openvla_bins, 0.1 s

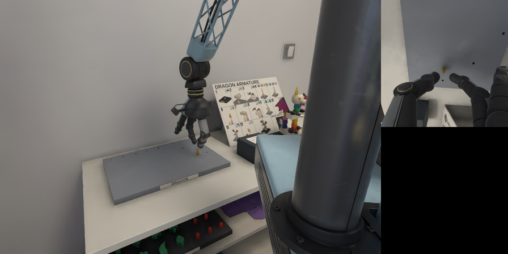R 26 54 824, 4 94 34, -50 -28 82, 22, tips 0 -23 175, 30 119 162, 0 22 178, -30 125 157. Camera 409, -4 -94 -34

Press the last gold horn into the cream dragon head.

129 133 130 128 128 128 36 128 128 128 128 127 129 128 128 128 128 128 128
